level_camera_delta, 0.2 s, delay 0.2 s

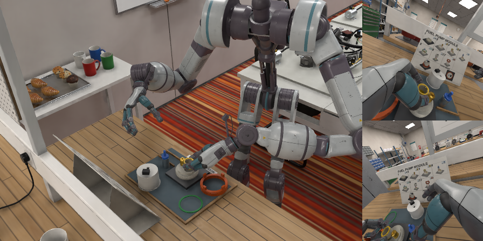R -215 985 1414, 46 64 -61, -80 -1 -60, 103, tips 21 -4 153, 30 120 154, 6 119 154. L -44 1085 1279, -74 57 37, 45 0 89, 17, tips 22 -32 153, 23 -84 155, 9 -56 79. Camera 1175, -4 57 82, 100 7 0

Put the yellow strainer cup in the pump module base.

R500500500500500500501t500500499i500500500m500500500 L499509500498500495486t502482495i503519495m500500500
